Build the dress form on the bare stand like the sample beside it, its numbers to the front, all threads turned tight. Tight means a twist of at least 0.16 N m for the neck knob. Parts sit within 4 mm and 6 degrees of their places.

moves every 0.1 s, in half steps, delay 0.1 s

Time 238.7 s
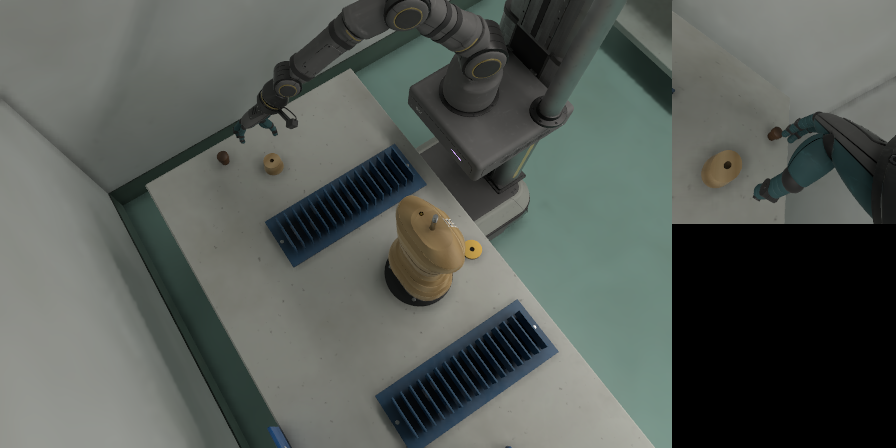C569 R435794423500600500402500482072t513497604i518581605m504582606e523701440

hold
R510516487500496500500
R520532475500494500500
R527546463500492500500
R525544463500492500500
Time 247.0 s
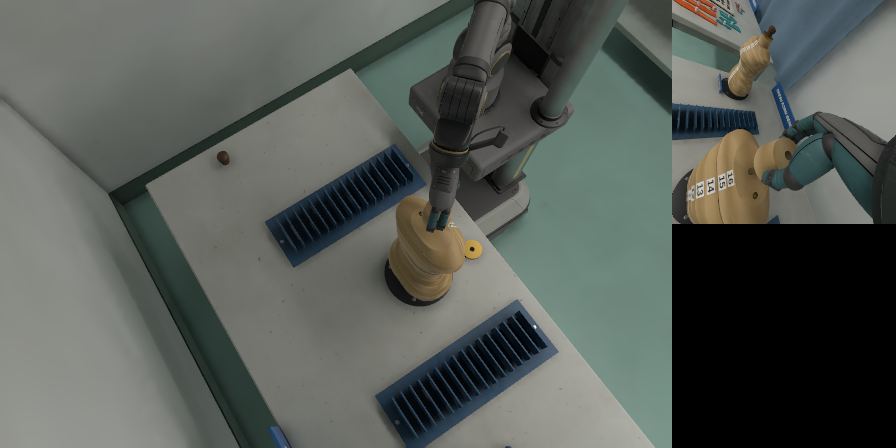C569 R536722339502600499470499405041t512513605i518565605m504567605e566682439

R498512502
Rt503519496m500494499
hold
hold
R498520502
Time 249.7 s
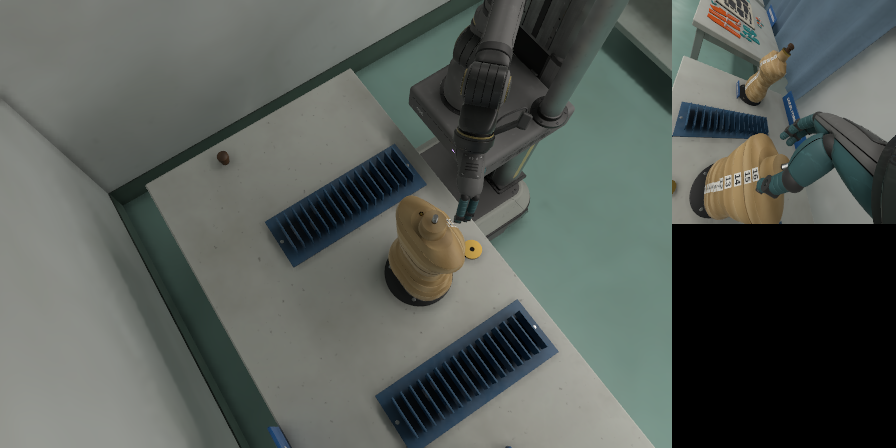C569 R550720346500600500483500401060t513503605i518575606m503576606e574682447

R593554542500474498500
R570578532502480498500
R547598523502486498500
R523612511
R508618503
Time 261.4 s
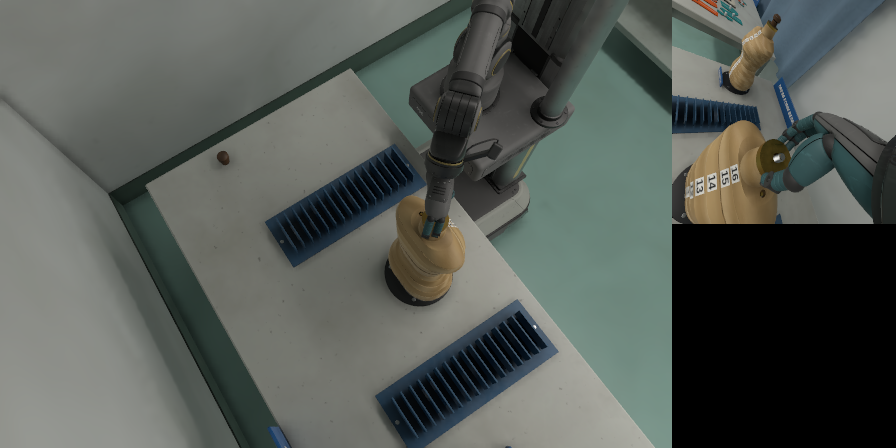C569 R535730339500600500469500405042t512510604i518565605m503565605e566682438

R498502502
hold
hold
Rt501508499i499495499m500497499
Rt500501500i500499500m500499500
Rt500499500i500501500m500501500
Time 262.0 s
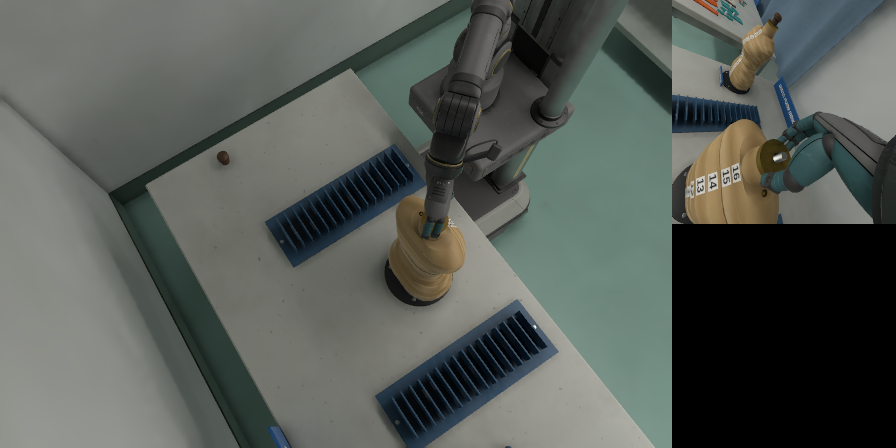C569 R535731339500600500469500405043t512509604i518565605m503565605e566682439

Rt500499500i500502500m500502500
Rt500498500i500503500m500503500
R498498502t500498500i500503500m500503500
Rt500495500i500507500m500507500
Rt500497500
Rt501499500
hold
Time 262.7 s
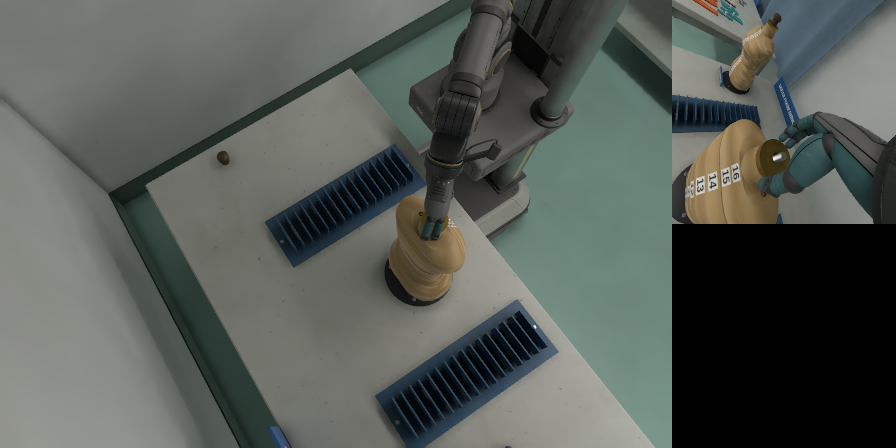C569 R535730339500600500469500405055t512504604i518572606m503572605e566682439

R498498500
R498494500
R491480507500504500500
R477460521500508500500
R450458537500516500500
R424480554500522500500
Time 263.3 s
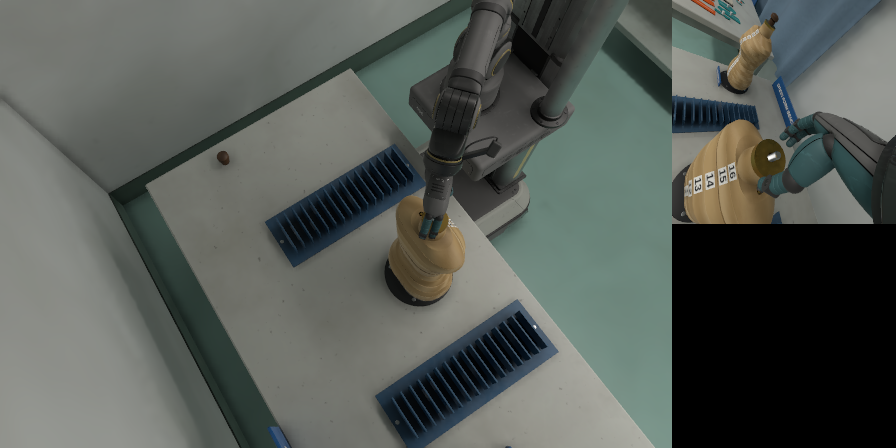C569 R533727340500600500467500405057t513505604i518574605m503573605e566682439

R402510563500528500500
R395528568500532500500
R395534568500532500500
R395538568502530500500
R395540568502528502500
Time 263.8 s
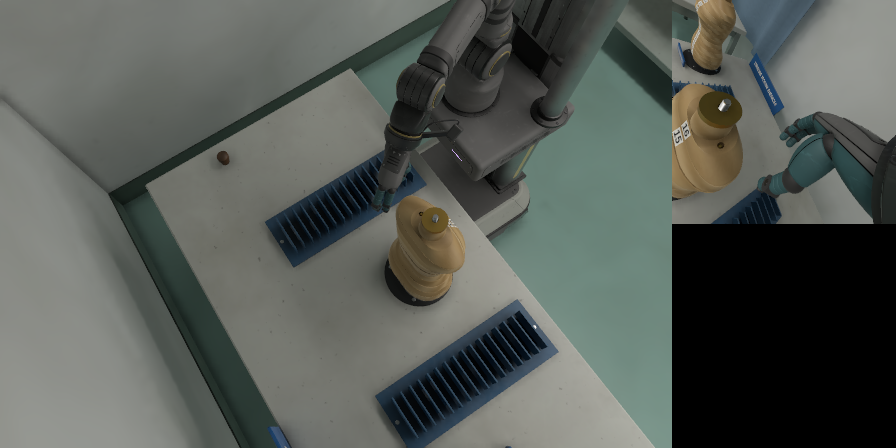C569 R513728353500600500448500415057t513505604i518574605m503573605e567682443

R398544566500528502500
R400548567500526500500
R400550565500526500500
R400552565500524500500
R402554563500522502500
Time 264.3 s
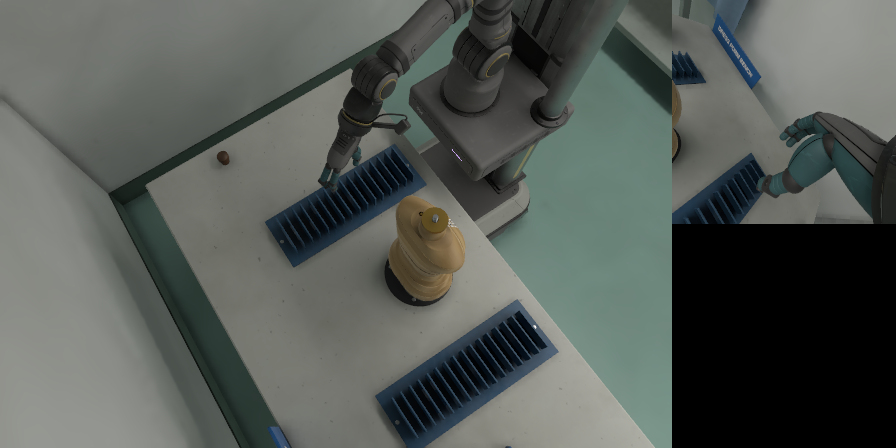C569 R490739368500600500431500428057t513505604i518574605m503573605e563682442

R402556563500522502500
R402556563502522500500
R402554563502522500500
R402554565500522500500
R402554565500524502500
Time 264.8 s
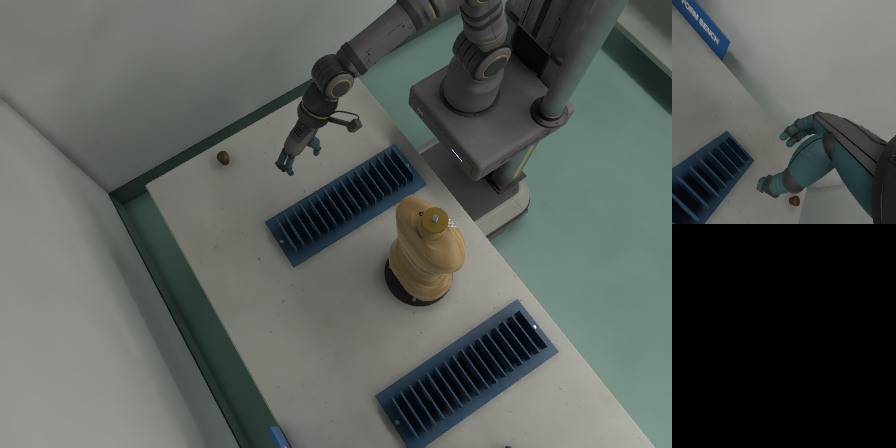C569 R467751383500600501419501441057t513505604i518574605m503573605e552685438

R402556565500524502500
R402556563500522502500
R402554563500522500500
R404554563500522500500
R404554563500522500500
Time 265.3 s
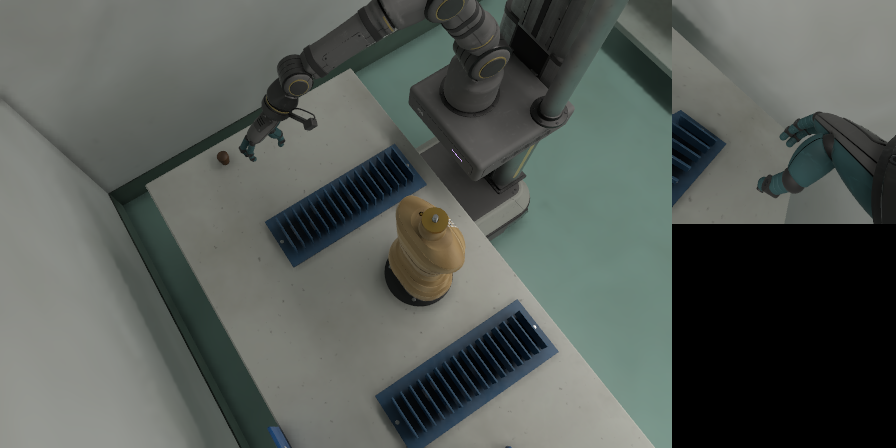C569 R445764397500600500410500457057t513505604i518574605m503573605e537691435

R404556563500522502500
R402556563500522502500
R404558563500522502500
R407560559500522502500
R415572555499520504500
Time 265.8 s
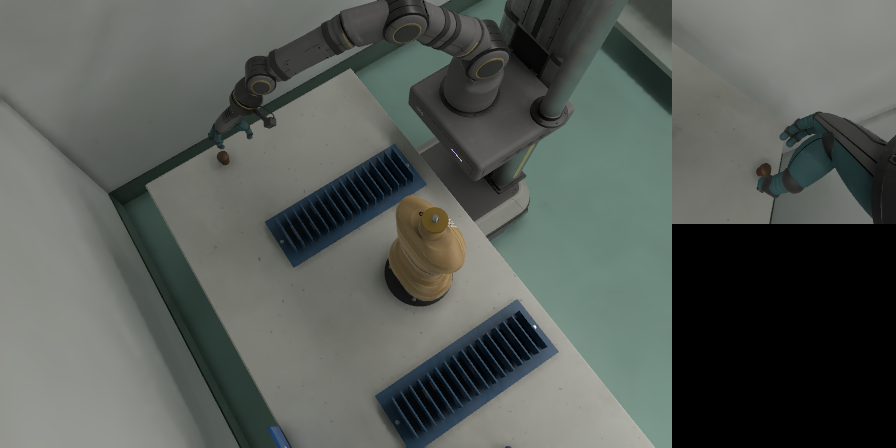C569 R422777412501600500404501473057t513505604i518574605m503573605e520706435

R427588546499516504500
R445598535499512506500
R465596521
R480574511499504506500
R492540503
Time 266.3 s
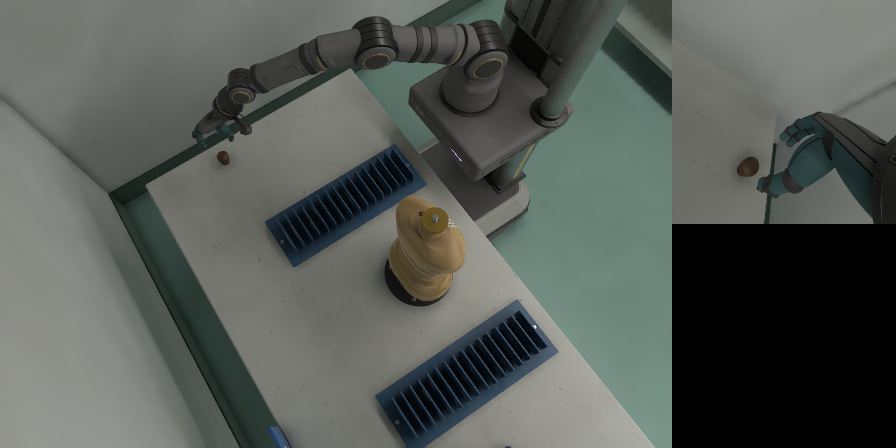C569 R407797422498600500401498485057t513505604i518574605m503574605e508727436

hold
hold
hold
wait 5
R502498500
hold
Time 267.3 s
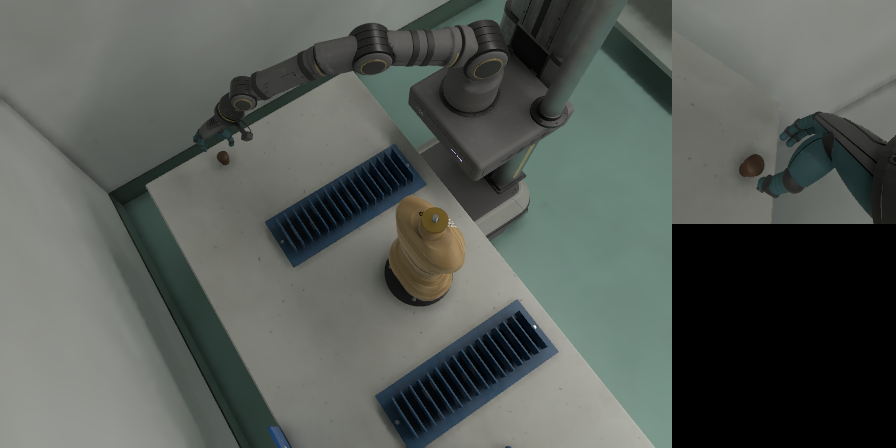C569 R406802422497600499401496485057t513505604i518574605m503574605e507730437

hold
hold
R498520498t500504500i500498500m500497500
R497542495t500506500i500495500m500495500
R497556495t500506500
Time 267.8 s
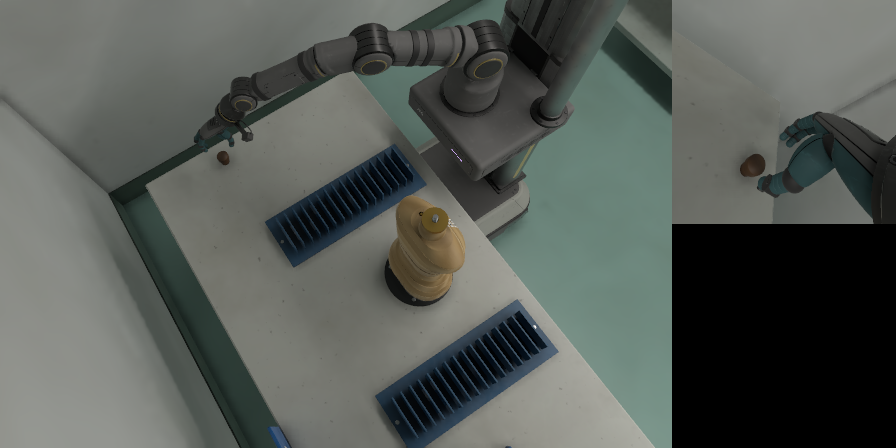C569 R406804422497600500401497485054t513506604i518573605m503572605e507730436

R498552498t500505500i500495500m500495500
R500544500t500505500i500495500m500495500
R500538500i500495500m500495500
R500524500t500504500i500495500m500495500
Rt500504500i500495500m500495500
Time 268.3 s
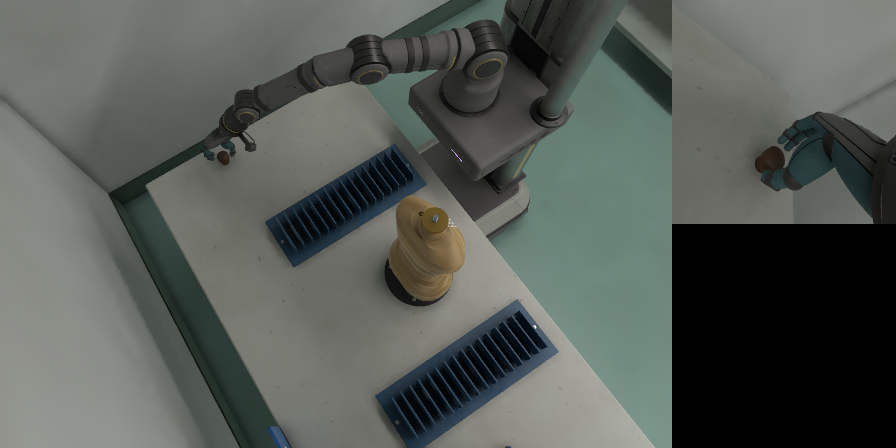C569 R405815421497600500401497485039t513513604i518565605m503565605e505739436

Rt500504500i500495500m500495500
Rt500504500i500495500m500495500
Rt500504500i500494500m500495500
R500500500t500504500i500494500m500495500
Rt500499500i500499500m500495500
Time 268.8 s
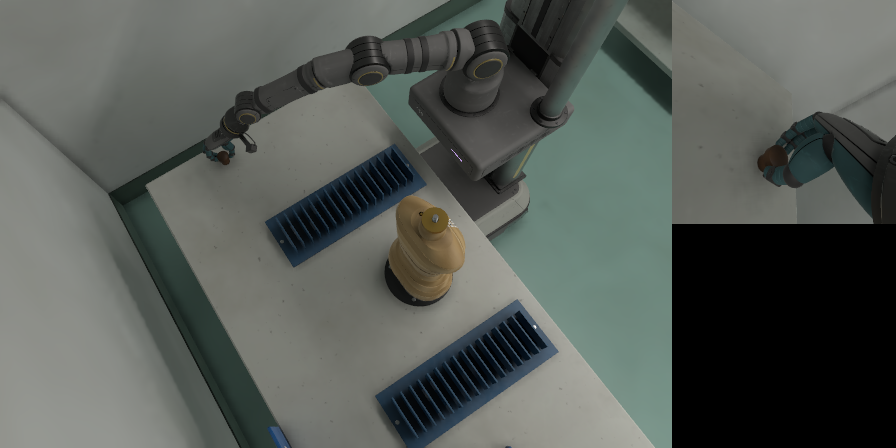C569 R405815421497600499401497485028t513518604i518558606m503558605e505740436

R500500500t500503499i500497499m500499499
Rt500510498i499493498m500498499
R500498500t501517496i499490497m501497498
R500492500
R500480500t501516496i500490497m501495498
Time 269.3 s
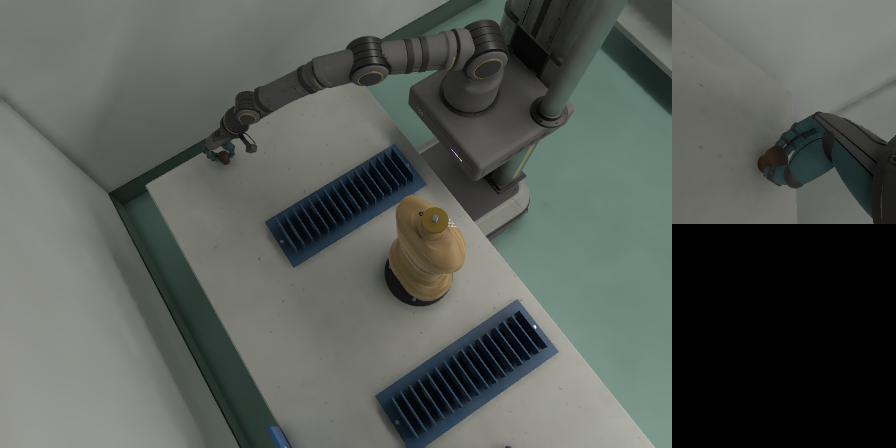C569 R405815421497600500401497485025t513519604i518556605m503556605e505740436

R500460500i500489497
R500444500t502516496
R500454500i499489497m500494498
Rt502517496
hold
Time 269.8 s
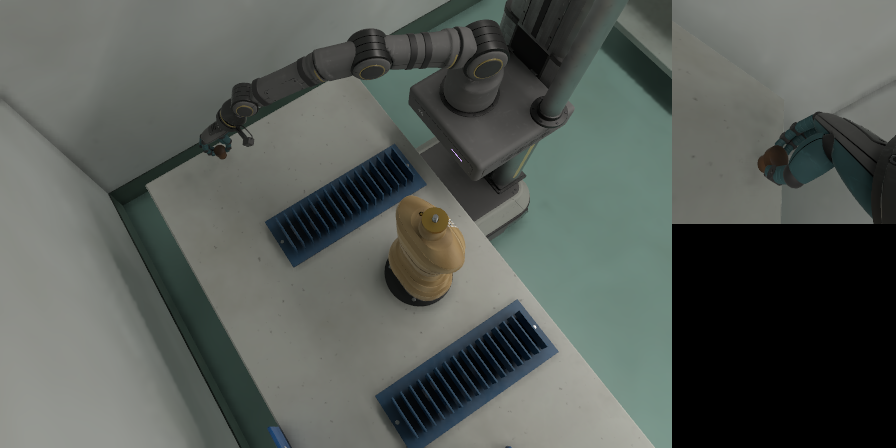C569 R405807421496600499401496485025t513519604i518556605m504556605e506734436

Rt502518495
hold
R502494500
R504466499500498500500
R509432493500494500500
R529408480500484498500
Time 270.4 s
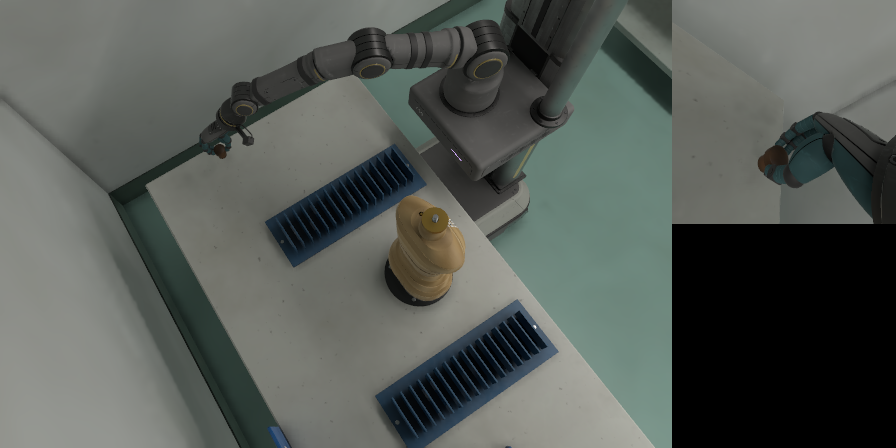C569 R406805421497600500401496485024t513520604i518556605m503556605e506732436

R553402465500474498500
R577410452500464498500
R588420446502458500500
R593430441502454498500
R593432441500454498500
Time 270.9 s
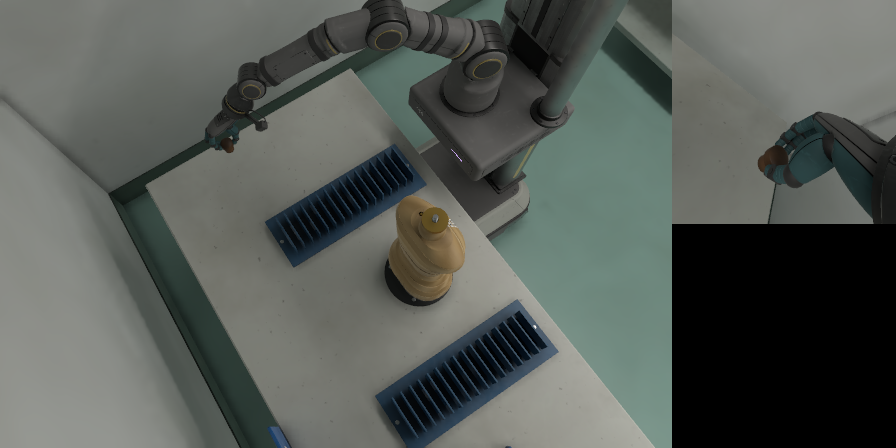C569 R418785413497600499406497465024t513520604i518556605m503556605e515711439

R596432439501454496500
R595432441500454498500
R596432439500452498500
R593432441500452498500
R593432441500454498500
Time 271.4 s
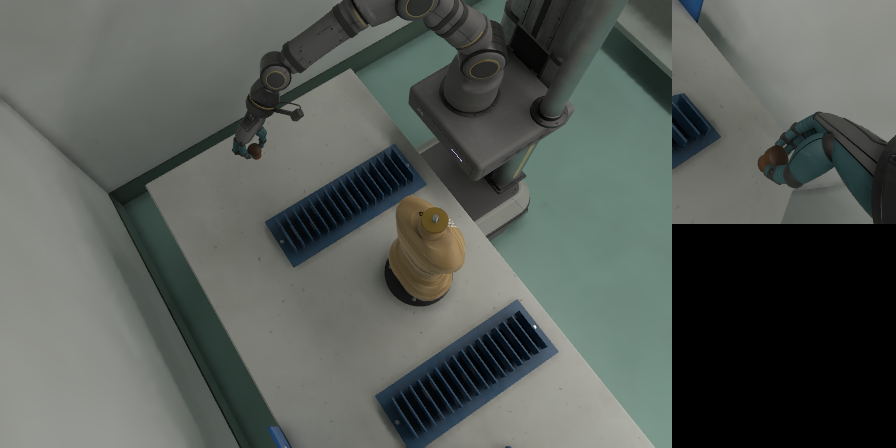C569 R440769400497600499425498434024t513520604i518556605m503556605e528696444

R593432441500454498500
R594432439501454496500
R593430441501454496500
R593432441501454496500
R593432441500454498500
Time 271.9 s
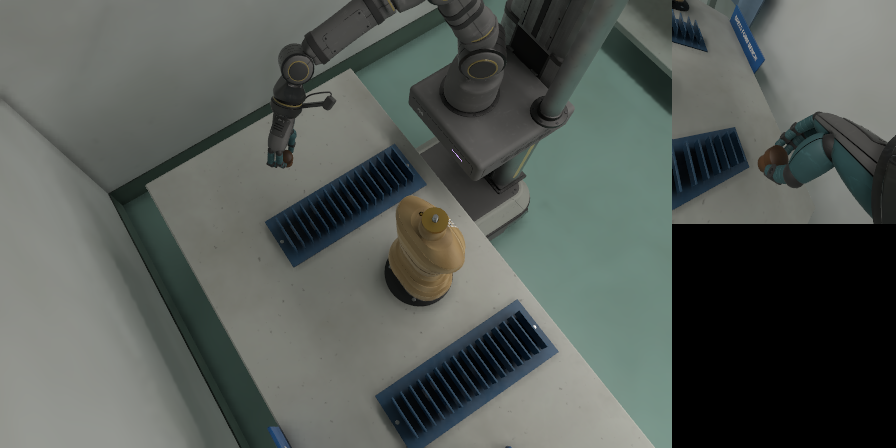C569 R461754386499600500454499411024t513520604i518556605m503556605e539689445

R591432440500454498500
R591432440500454498500
R587436444500452498500
R580440447500452498500
R571446454500454498500
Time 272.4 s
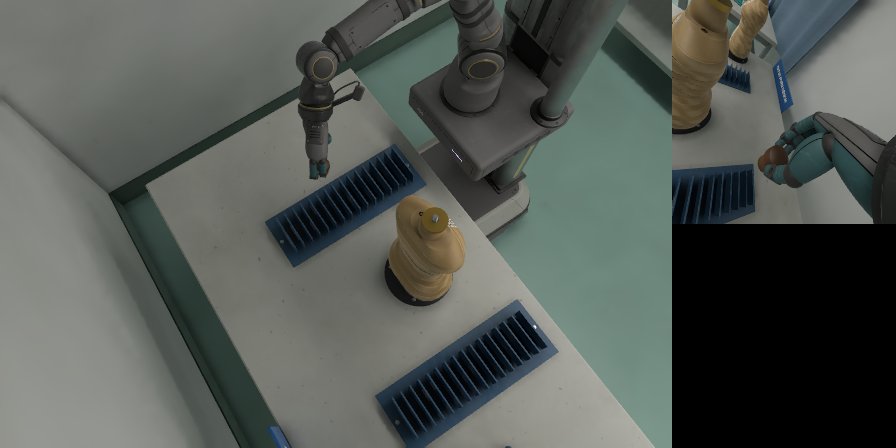C569 R483738372499600500489500401024t513520604i518556605m503556605e547686443

R569450455500456498500
R564454461500456498500
R560458462500454498500
R556460463500454498500
R551462465500454498500
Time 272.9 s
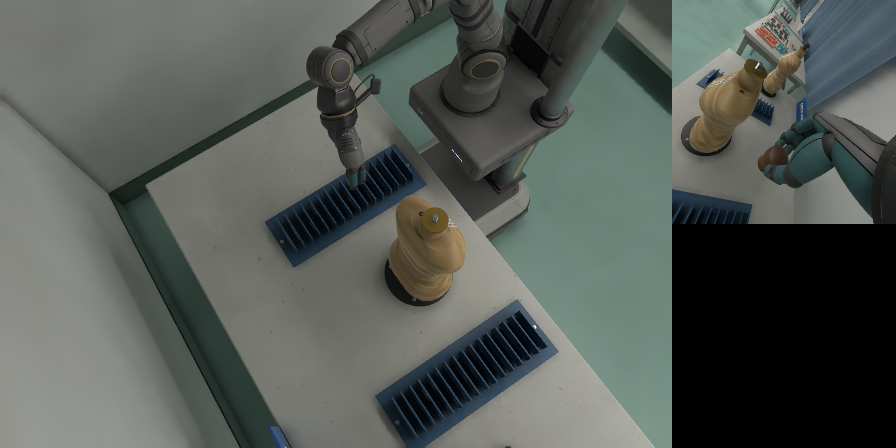C569 R499727362500600501525501403024t513520604i518556605m503556605e546686440

R551462467500454500500
R549462469498454500500
R549462469498454500500
R549464469500456498500
R551464467500456498500
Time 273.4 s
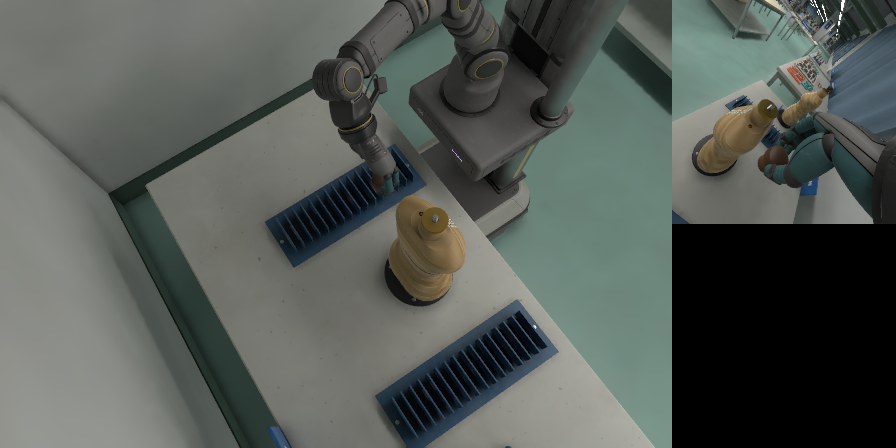C569 R511718354500600500558500419024t513520604i518556605m503556605e540690434

R551466467500456498500
R551472467498454500500
R553478465498454498500
R558488462498454498500
R562498460499456496500
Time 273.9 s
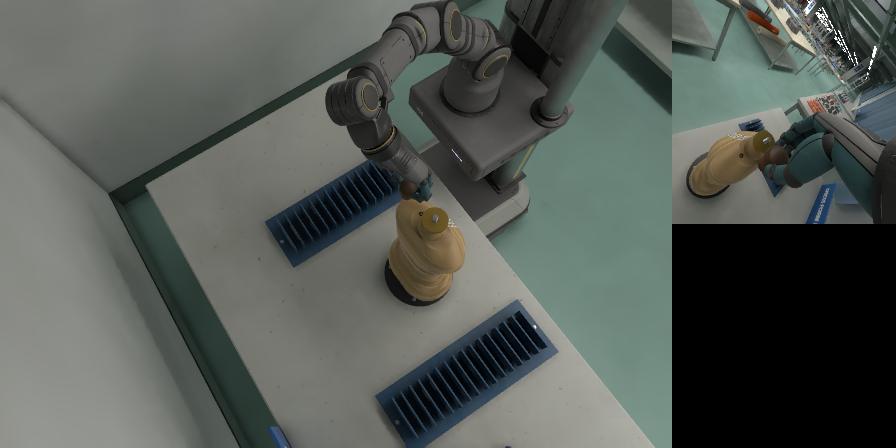C569 R523711347500600500583500445024t513520604i518556605m503556605e535699419

R555508467496464497500
R533508482498480498500
hold
hold
hold
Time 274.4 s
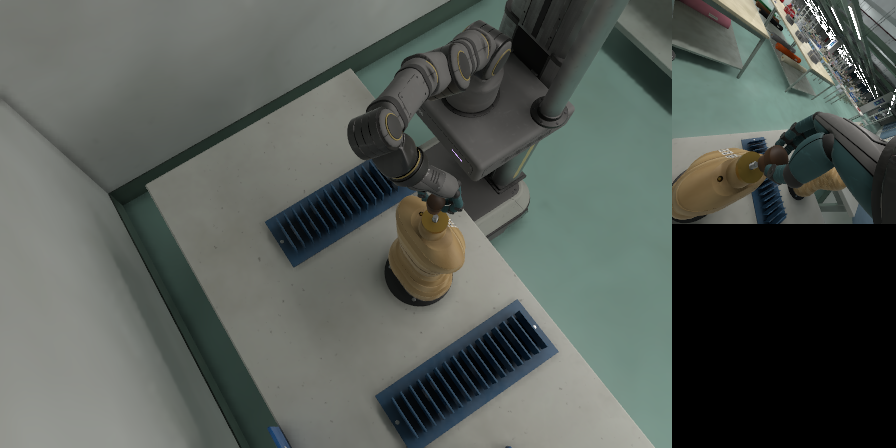C569 R533712340502600499594497466024t513520604i518556605m503556605e539708404

hold
hold
hold
R497498504
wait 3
R505516497498500500500e480476540
